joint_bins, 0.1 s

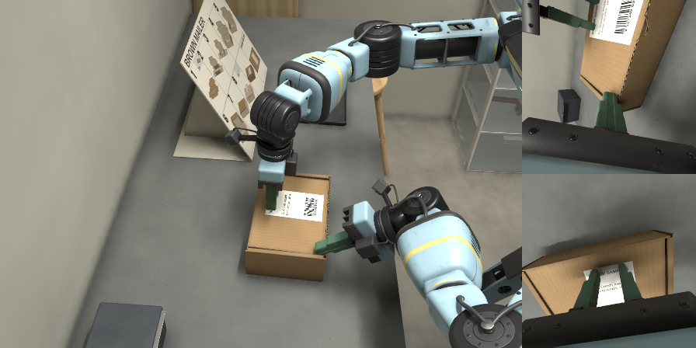R joints 112 7 -87 59 83 -89 59, 613 -43 83, 1 0 -100, -13 -99 0, 30. L joints 105 34 -103 126 14 -81 6, 520 88 80, 81 -12 -57, -57 7 -82, 0. Torso joints 398. Base. Camera 639 798 901, 0 -74 -67, -100 0 1

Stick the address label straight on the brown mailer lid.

127 132 128 139 127 127 135 70 128 128 128 128 128 128 128 0 128 128 128 128
